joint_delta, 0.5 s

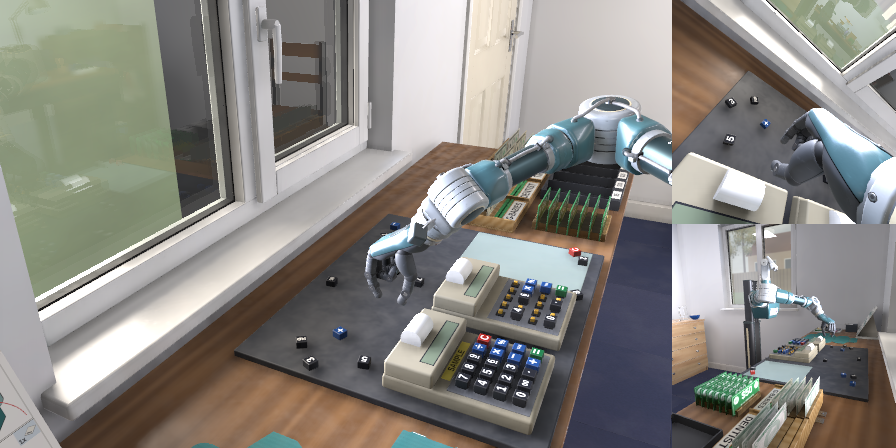R joints 99 50 -107 111 56 -65 76, 573 -148 867, 0 1 -100, 100 -8 -1, 17, tips 15 24 124, 15 69 125, 6 44 74, -10 40 66, -21 39 59. Torso joints 596. Base. Camera 224 684 1413, 43 -80 -42, -88 -47 -1

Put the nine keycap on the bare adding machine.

R431205529139530310772499t500501500i500499500m500500500r500500500l500500500 B500500500
